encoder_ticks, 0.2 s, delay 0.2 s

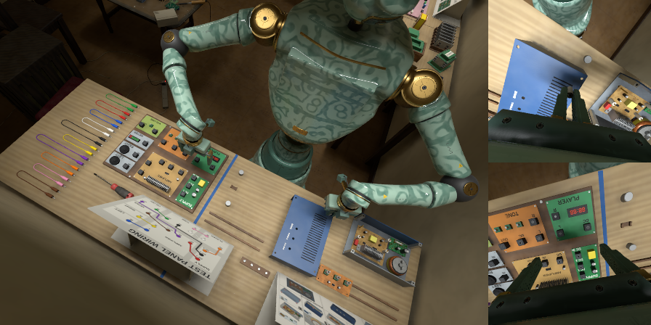R joints 56 62 -75 110 95 -93 75, 394 -313 130, 0 1 -100, 0 100 1, 110. L joints 53 57 -77 122 90 -100 113, 346 241 126, 0 0 -100, -30 95 0, 10. Torso joints 398. Base. Camera 767 -8 1034, -43 -13 -89, -46 88 10
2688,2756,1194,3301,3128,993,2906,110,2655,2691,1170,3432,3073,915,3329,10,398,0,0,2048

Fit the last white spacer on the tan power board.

2688,2756,1194,3301,3128,992,2907,110,2590,2891,1205,3464,3049,1057,3193,0,398,0,0,2048
